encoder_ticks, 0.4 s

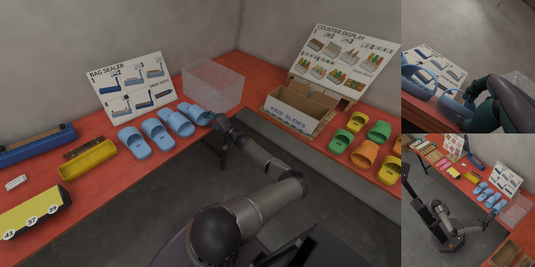R joints 100 109 70 69 35 48 -141, 524 -426 815, 90 9 -42, 41 4 91, 34, tips 15 21 124, 24 70 125, 7 69 125, -10 41 60, -22 40 55. Torso joints 642. Base. Head -42 48. Camera 0 98 1526, 50 -45 -74, -67 -74 0
3184,3287,2848,2828,2449,2592,446,34,15,21,124,24,70,125,7,69,125,-10,41,60,-22,40,55,642,0,0,2048,1571,2594

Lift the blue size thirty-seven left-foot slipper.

3301,3172,2804,2955,2433,2558,515,32,15,23,124,24,69,125,7,69,125,-10,42,64,-21,39,60,642,0,0,2048,1571,2593
